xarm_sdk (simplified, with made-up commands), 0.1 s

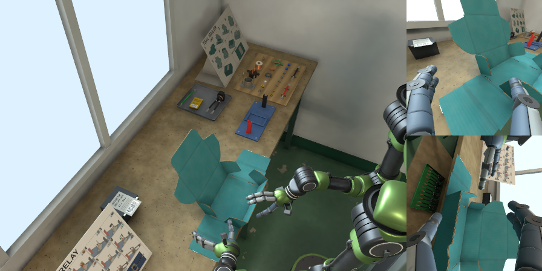R 456 64 915, 72 60 -34, 28 21 94, 120, tips 0 -69 146, 12 68 147, -12 68 147. L 560 224 907, 77 -56 -30, -60 -80 -6, 126, tips 0 75 146, 12 -74 147, -12 -73 147. Base. Camera 249 864 2243, 32 -58 -75, -88 -48 0
right.set_servo_cartesian([456.0, 63.7, 914.7, 110.1, -1.1, 129.7])
right.set_gripper_position(807)
right.move_thumb(0.0, -69.0, 145.6)
right.move_index(11.5, 67.9, 146.8)
right.move_middle(-11.5, 67.6, 146.8)
left.set_servo_cartesian([560.5, 224.4, 907.1, -168.8, -72.4, -47.8])
left.set_gripper_position(850)
left.move_thumb(0.0, 75.1, 145.9)
left.move_index(11.5, -74.1, 146.5)
left.move_middle(-11.5, -73.3, 146.9)
base.move(0.0, 0.0, 0.0)

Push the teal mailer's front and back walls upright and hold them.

right.set_servo_cartesian([456.0, 63.9, 913.7, 110.2, -0.5, 130.4])
right.set_gripper_position(804)
right.move_index(11.5, 67.3, 146.9)
right.move_middle(-11.5, 67.3, 146.8)
left.set_servo_cartesian([561.2, 227.6, 908.4, -195.7, -67.1, -16.9])
left.move_thumb(0.0, 75.0, 146.0)
left.move_middle(-11.5, -73.1, 147.1)
base.move(-0.1, 0.0, 0.0)
